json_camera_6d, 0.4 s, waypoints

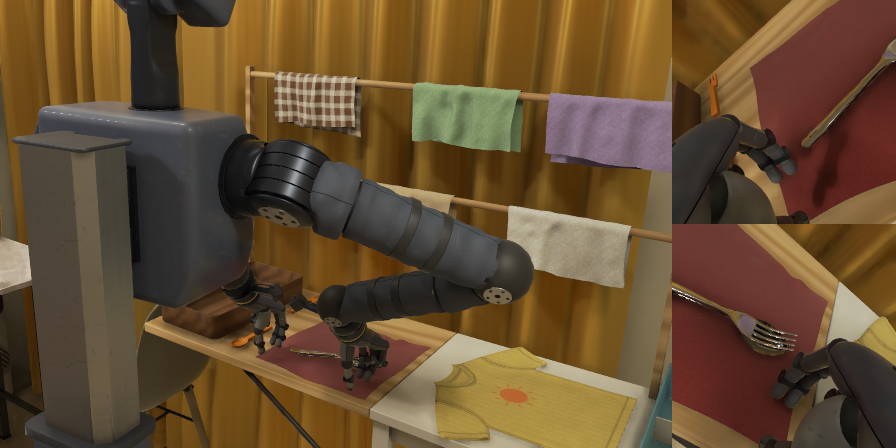R 42 304 1296, -3 96 28, 56 -22 80, 32, tips 15 23 124, 23 70 125, 6 70 125, -10 40 66, -21 39 60. L -145 260 1422, -4 96 28, -55 21 -81, 32, tips 15 -23 125, 24 -70 126, 6 -71 125, -10 -40 66, -22 -39 60. Base. Camera 680, 4 -96 -28
{"right": {"position": [0.042, 0.304, 1.296], "rotation": [-0.831, -0.182, 0.526, 0.556, -0.218, 0.802], "gripper": 0.032, "thumb": [0.015, 0.023, 0.124], "index": [0.023, 0.070, 0.125], "middle": [0.006, 0.070, 0.125], "ring": [-0.010, 0.040, 0.066], "little": [-0.021, 0.039, 0.060]}, "left": {"position": [-0.145, 0.260, 1.422], "rotation": [0.833, 0.186, -0.521, -0.552, 0.212, -0.807], "gripper": 0.032, "thumb": [0.015, -0.023, 0.125], "index": [0.024, -0.070, 0.126], "middle": [0.006, -0.071, 0.125], "ring": [-0.010, -0.040, 0.066], "little": [-0.022, -0.039, 0.060]}, "base": [0.000, 0.000, 0.000]}

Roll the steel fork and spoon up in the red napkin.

{"right": {"position": [0.043, 0.316, 1.302], "rotation": [-0.830, -0.182, 0.527, 0.556, -0.218, 0.802], "gripper": 0.032, "thumb": [0.015, 0.024, 0.124], "index": [0.023, 0.071, 0.125], "middle": [0.007, 0.071, 0.125], "ring": [-0.010, 0.040, 0.067], "little": [-0.021, 0.039, 0.060]}, "left": {"position": [-0.142, 0.273, 1.428], "rotation": [0.833, 0.185, -0.521, -0.552, 0.212, -0.807], "gripper": 0.032, "thumb": [0.015, -0.023, 0.124], "index": [0.024, -0.070, 0.125], "middle": [0.006, -0.071, 0.125], "ring": [-0.010, -0.040, 0.066], "little": [-0.021, -0.039, 0.060]}, "base": [0.000, 0.000, -0.001]}
